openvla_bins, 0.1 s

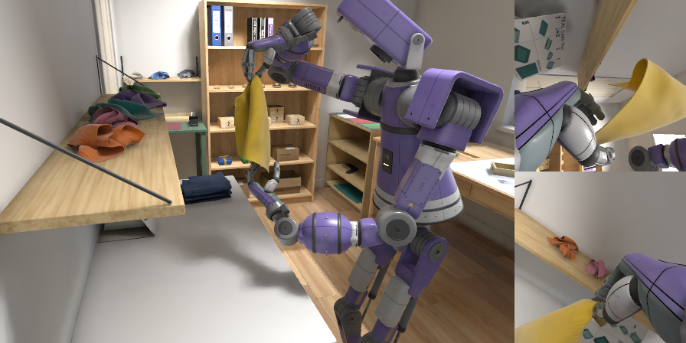R -17 -267 1041, -35 91 23, -90 -25 -36, 0, tips 14 36 125, 21 49 125, 3 45 125, -13 47 122. L 28 -22 1128, 24 -89 40, 95 12 -29, 46, tips 15 -16 124, 21 -77 125, 4 -77 125, -13 -78 121. Base. Camera 1460, 2 -94 -33

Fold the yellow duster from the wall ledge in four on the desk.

128 128 128 128 128 128 0 128 128 128 128 128 128 128 128 128 128 128 128 128 128 128 128 128 128 107 128 126 128 128 130 128 128 130 128 128 130 128 128 128 128
